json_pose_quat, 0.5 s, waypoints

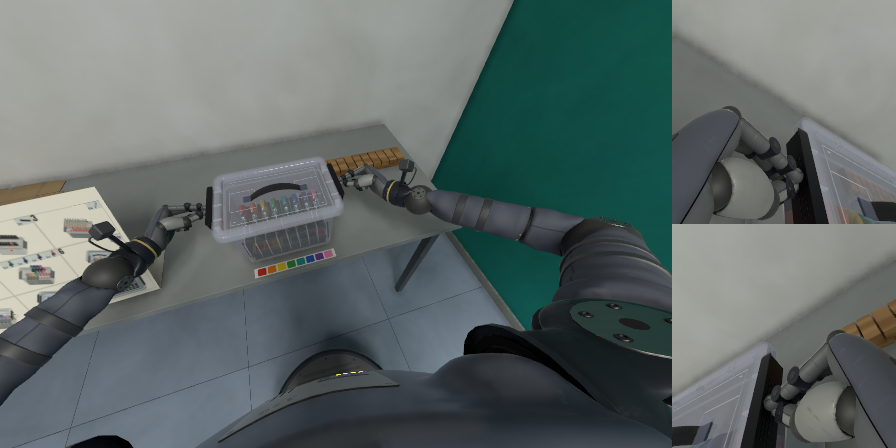R 583 -144 180, 23 94 -25, 97 -24 0, 0, tips 13 44 123, 23 46 124, 6 52 124, -10 43 57, -22 41 52. L 561 225 179, 34 -90 -26, -93 -36 0, 0, tips 15 -44 123, 22 -50 125, 6 -49 125, -10 -43 56, -22 -42 51. Base. Camera 121 -17 626, 57 -14 -81, -24 -97 0
{"right": {"position": [0.583, -0.144, 0.180], "rotation": [0.377, -0.623, -0.488, -0.480], "gripper": 0.000, "thumb": [0.013, 0.044, 0.123], "index": [0.023, 0.046, 0.124], "middle": [0.006, 0.052, 0.124], "ring": [-0.010, 0.043, 0.057], "little": [-0.022, 0.041, 0.052]}, "left": {"position": [0.561, 0.225, 0.179], "rotation": [0.344, 0.655, -0.450, 0.500], "gripper": 0.000, "thumb": [0.015, -0.044, 0.123], "index": [0.022, -0.050, 0.125], "middle": [0.006, -0.049, 0.125], "ring": [-0.010, -0.043, 0.056], "little": [-0.022, -0.042, 0.051]}, "base": [0.000, 0.000, 0.000]}

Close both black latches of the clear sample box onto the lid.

{"right": {"position": [0.582, -0.135, 0.179], "rotation": [0.378, -0.623, -0.490, -0.479], "thumb": [0.017, 0.057, 0.118], "index": [0.022, 0.043, 0.122], "middle": [0.005, 0.047, 0.122], "little": [-0.021, 0.042, 0.051]}, "left": {"position": [0.561, 0.215, 0.178], "rotation": [0.345, 0.654, -0.452, 0.499], "thumb": [0.017, -0.061, 0.116], "index": [0.020, -0.041, 0.121], "middle": [0.005, -0.041, 0.120], "little": [-0.022, -0.042, 0.052]}}
